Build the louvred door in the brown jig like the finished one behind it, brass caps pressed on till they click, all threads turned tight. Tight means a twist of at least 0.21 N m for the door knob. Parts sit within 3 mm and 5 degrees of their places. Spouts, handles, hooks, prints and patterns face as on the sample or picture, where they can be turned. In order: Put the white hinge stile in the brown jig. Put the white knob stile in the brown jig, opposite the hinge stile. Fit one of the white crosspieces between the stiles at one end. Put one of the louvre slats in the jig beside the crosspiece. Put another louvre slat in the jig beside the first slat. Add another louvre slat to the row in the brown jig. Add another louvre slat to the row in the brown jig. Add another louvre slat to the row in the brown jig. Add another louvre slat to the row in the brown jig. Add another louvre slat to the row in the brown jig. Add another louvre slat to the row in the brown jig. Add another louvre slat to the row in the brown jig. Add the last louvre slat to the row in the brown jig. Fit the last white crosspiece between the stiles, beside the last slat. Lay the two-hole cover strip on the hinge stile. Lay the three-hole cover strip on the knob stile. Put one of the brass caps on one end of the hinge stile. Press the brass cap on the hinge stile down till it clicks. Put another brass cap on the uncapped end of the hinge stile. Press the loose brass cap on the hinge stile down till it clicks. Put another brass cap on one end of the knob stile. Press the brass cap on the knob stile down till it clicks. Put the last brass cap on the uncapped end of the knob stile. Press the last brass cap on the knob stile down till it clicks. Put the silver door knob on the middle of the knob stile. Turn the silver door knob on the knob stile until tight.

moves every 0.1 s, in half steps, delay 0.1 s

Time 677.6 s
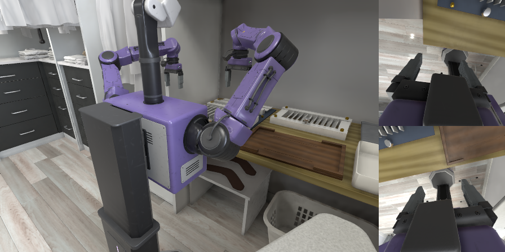C524 R553562487500600500576500435094e559518404 L476575553500600500576500435094e402534517

hold
Le499512508
Le498532520
L500500500e499548530
Le501556534
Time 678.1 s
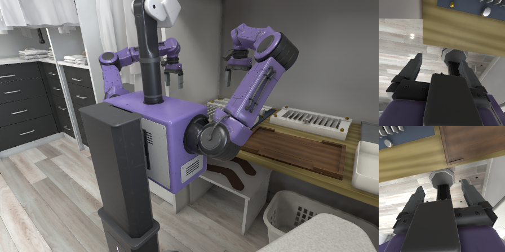C524 R553562487500600500576500435094e559518404 L476575553500600500576500435094e401535518

Le503556532
Le505556530
Le507556528
Le508554525
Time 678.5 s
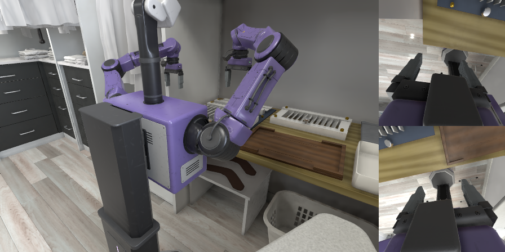C524 R553562487500600500576500435094e559518404 L476575553500600500576500435094e402544523

Le510552523
Le512548521
Le514544519
R509506489500502500500 L499502486500496500500e507536513
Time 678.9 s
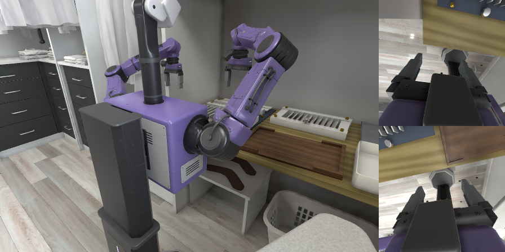C524 R553562487500600500576500435094e559518404 L476575553500600500576500435094e403552527

R524516472500508500500 L497508462500492500500e492526505
R543530448500514500500 L488514431500484500500e471516495
R561544424500520500500 L475518404500478500500e450512484
R574554407500524500500 L456522388500470500500e434514476
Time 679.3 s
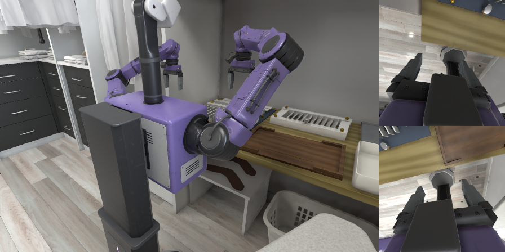C524 R557565483500600500573500431094e561519400 L475576548500600500579500439094e403557528

R581560398500528500500 L435524383500466500500
R583562396500528500500 L414526393498462500500
R583564398500528500500 L395524407498460500500
R570556411500524500500 L399522431498466500500
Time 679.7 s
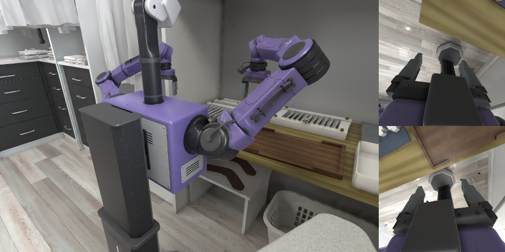C524 R570574467500600501562501422094e569522385 L465580531500600501589500454094e391560523

R550540435498518500500 L422516455498476500500
R532526459498512500500 L448510475498484502500
R522516476498508500500 L465506487496490502500
R518514482 L471504493498492502500
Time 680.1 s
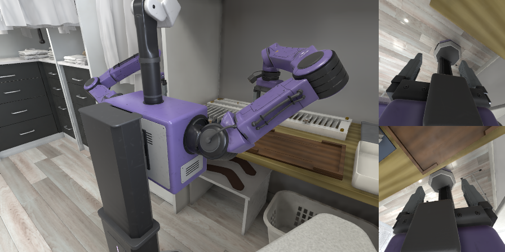C524 R578580457500600501554501416094e574527373 L453582523501600501594500466094e379565516

R516512482500506500500 L473504494498494500500
R514510481 L473502492500494500500
R514510479500506500500 L473502492500494500500
R514510481 L475502492498494500500
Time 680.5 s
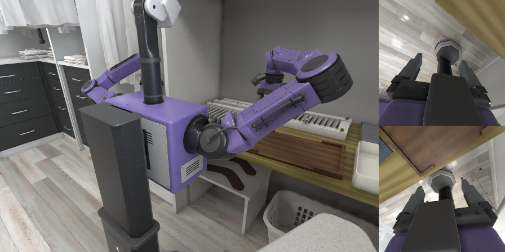C524 R580582454499600501552501414094e575529370 L449582522500600500595500470094e376568514

R516512482500506500500 L475504494498494500500
R516512482 L473504494500492500500
R522516474500508500500 L445506493500486500500
R527520465500508498500 L409506492500478500500
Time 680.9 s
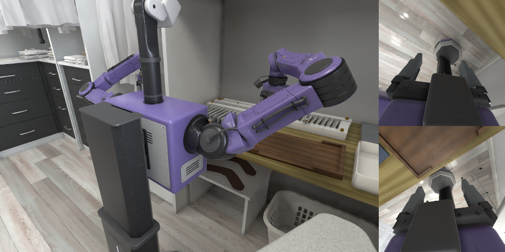C524 R583584451499600501549501413094e576531368 L445583521501600500596499473094e373571511

R523518468498508498500 L375510493500472502500
R514510479 L351508497502468504500
L345506500502468504500e417478319
R502502498500502500500 L350506504500470504500e438472325
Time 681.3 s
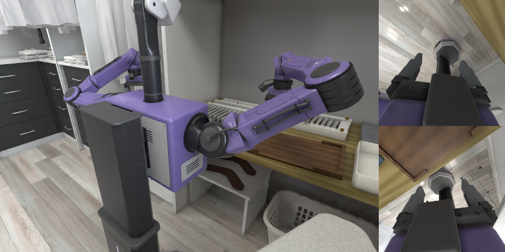C524 R586586447500600500546500411094e577532363 L424585521501600500599499489094e358572490

L354506507500472502500e459468331
R502500502 L356504507500472502500e476474348
L358504507500472502500e488484373
L358506507500472502500
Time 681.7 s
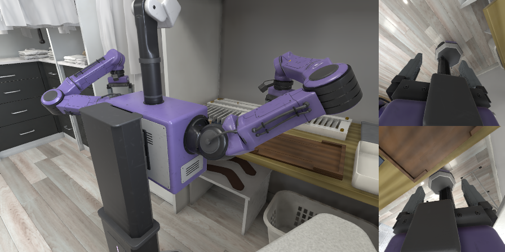C524 R587587447500600500545500411094e576534363 L405585522501600500600499502094e353569470

L376508505500476502500
L400508505500480502500
L436506504
hold
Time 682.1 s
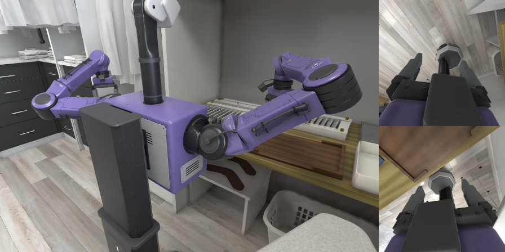C524 R586586447500600500545500411094e576533364 L386586523500600500599500515094e353569456

hold
L496500500500498500500
hold
hold
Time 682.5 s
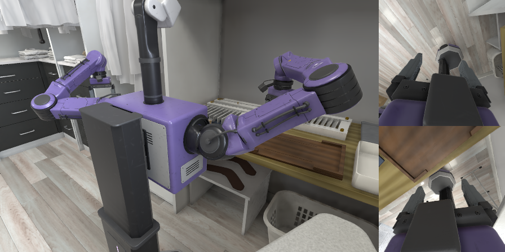C524 R587587447500600500545500411094e576533364 L383587523500600500599500516094e353569454

hold
R500494500e498490498 L500494500e500492498
R500480500e498476498 L500480500e500478498
R500460500e498458500 L500460500e500458498
R500442498e498446500 L500442498e500442498
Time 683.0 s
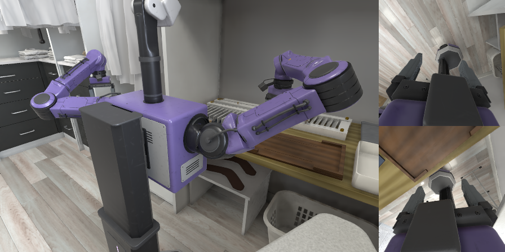C524 R586585447500600500545500411094e576532364 L383585523500600500599500517094e353568454

R500430498e498438500 L500432498e502432500
R500430500e498436500 L500430500e500432500
R500434500e498438500 L500434500e500434500
R500440500e500440500 L500440500e500440500
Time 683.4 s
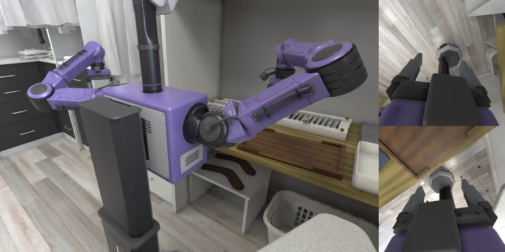C524 R586575447500600500545500411094e576523363 L383575523500600500599500517094e353559454

R500450500e502444500 L500450500e500448500
R500464500e504454500 L500464500e498464500
hold
hold
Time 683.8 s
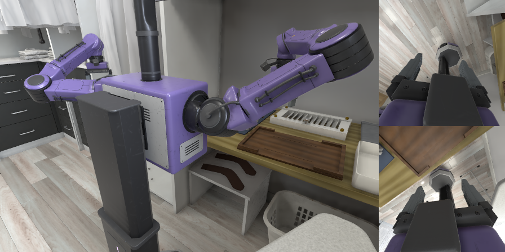C524 R586567447500600500545500411094e576514364 L383567523500600500599500517094e353550454

hold
hold
hold
B500500504
B500500512
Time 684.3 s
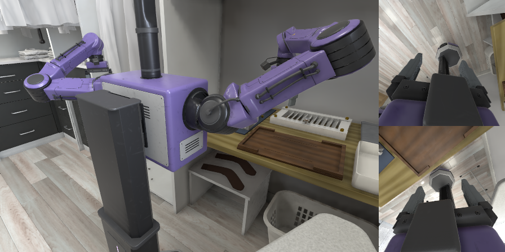C524 R586567447500600500545500411094e576513363 L383567523500600500599500517094e353549454

B500500523
L498500500 B500500533
R498498502 B500500541
L498500498 B500500548
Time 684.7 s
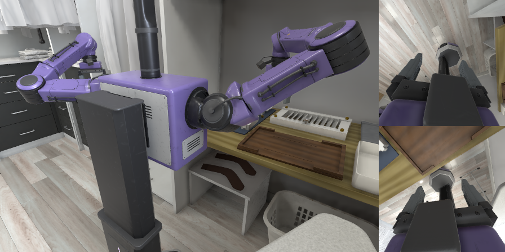C524 R583567456500600500552500414094e579513370 L375567517500600500597500524094e350549448

R498498502500498500500 B500500556
L498498498 B500500563
B500500569
B500500574
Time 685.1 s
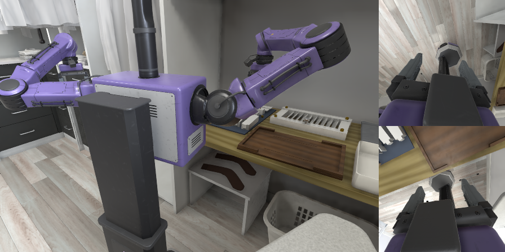C524 R573567476500600500566500425094e583513389 L358567501500600500592500540094e346549430

B500500578
L500500498 B500500582
R500500500 L500500498 B500500584
B500500585
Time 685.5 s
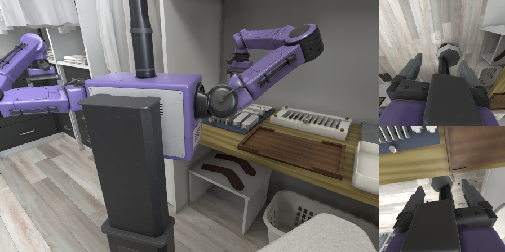C524 R555567500500600500581500442094e584513417 L339567475500600500580500560094e343549404

B500500585
B500500585
B500500584
B500500581
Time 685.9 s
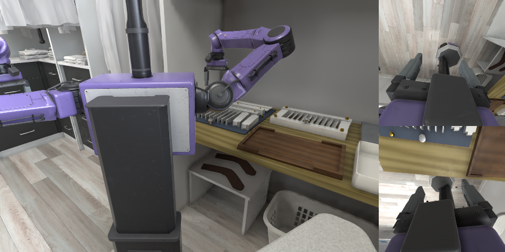C524 R526567522500600500594500466094e575513454 L325567439500600500561500579094e350549368

B500500576
B500500571
B500500566
B500500560
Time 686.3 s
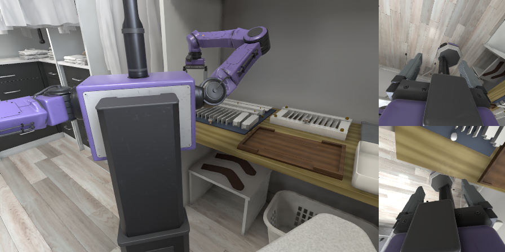C524 R503567532500600500599500484094e566513472 L322567413500600500545500589094e358549351

B500500552
L500500502 B500500544
R502500500 B500500535
B500500526
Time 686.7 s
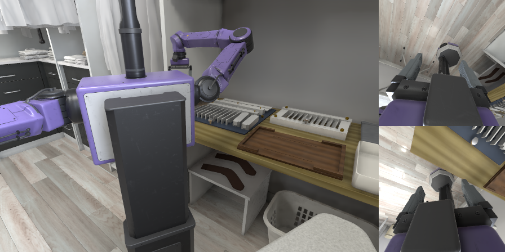C524 R485567537500600500600500499094e554513488 L322567393500600500532500595094e368549336

B500500517
R504500500 L500500504 B500500508
B505500497
B514500485
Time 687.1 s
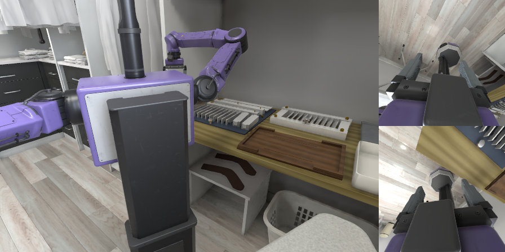C524 R479567538500600500600500503094e550513493 L323567387500600500528500596094e372549331

B527499471
R499504510498502500500 B538499458
R499506512 L497500514 B549498448
B557497440
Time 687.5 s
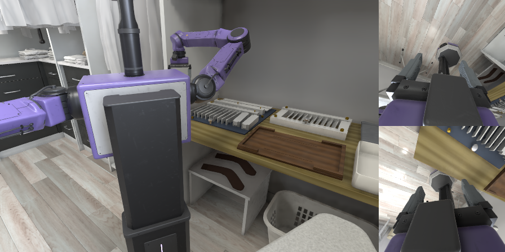C524 R487566546500600500600500494094e553513495 L317567411500600500536500593094e363549346

R504502504 B563496432
L502498504500502500500 B567496429
B568495429
B567495429
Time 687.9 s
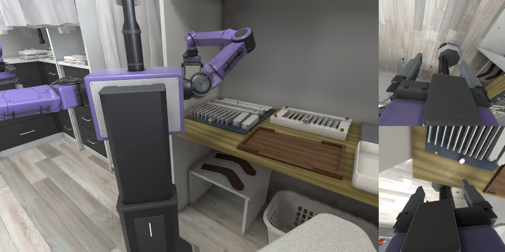C524 R505566564500600500597500474094e560513500 L312567465500600500554500584094e345549390

B564496433
B559497440
B551497447
R499498494 B542498455
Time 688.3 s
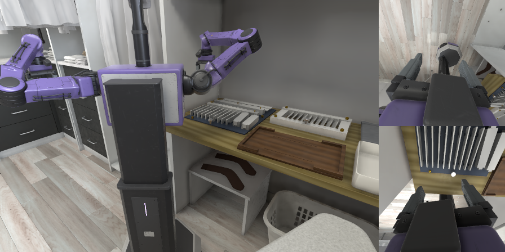C524 R527567578500600499590500456094e568513504 L318567518500600500569500572094e335549438

L501498492 B531499469
R497498494 B519499482
L497500490
R495496494
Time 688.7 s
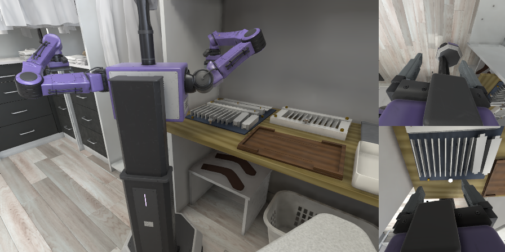C524 R537567583499600499586500449094e572513506 L324567540500600499575500566094e334549464

hold
L498500496500498500500
hold
L502500504
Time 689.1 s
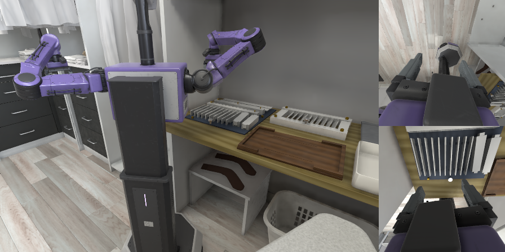C524 R536566582500600500586500449094e572513506 L323567538500600500575500566094e335549464

hold
hold
hold
hold
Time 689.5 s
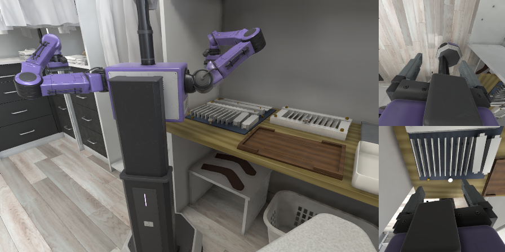C524 R536567582500600500586500449094e572513506 L324567538500600500574500567094e335549464

hold
hold
hold
R502502504502502500500
